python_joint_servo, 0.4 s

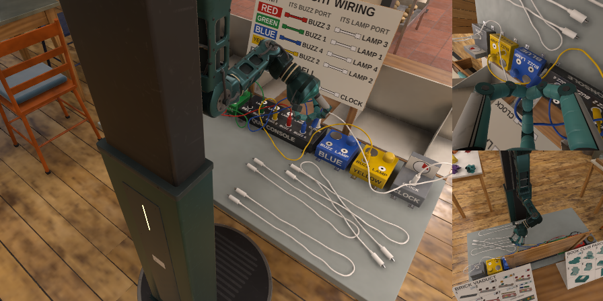R joints -2 -9 103 -67 -90 -72, 367 -161 155, 26 -46 -85, 23 88 -41, 0, tips 0 -10 137, 5 3 134, -9 5 137. Torso joints 808. Base. Camera -417 -411 781, 57 43 -70, 60 -80 1
arm.servo_j([-0.032, -0.162, 1.794, -1.173, -1.572, -1.256])
arm.gripper.move(0.000)
arm.move_thumb(0.000, -0.010, 0.137)
arm.move_index(0.005, 0.003, 0.134)
arm.move_middle(-0.009, 0.005, 0.137)
torso.move(0.808)
base.move(0.000, 0.000, 0.000)

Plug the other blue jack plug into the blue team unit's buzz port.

arm.servo_j([0.059, -0.097, 1.741, -1.244, -1.496, -1.111])
arm.gripper.move(0.011)
arm.move_thumb(0.000, 0.009, 0.121)
arm.move_index(-0.013, -0.008, 0.115)
arm.move_middle(0.015, -0.008, 0.114)
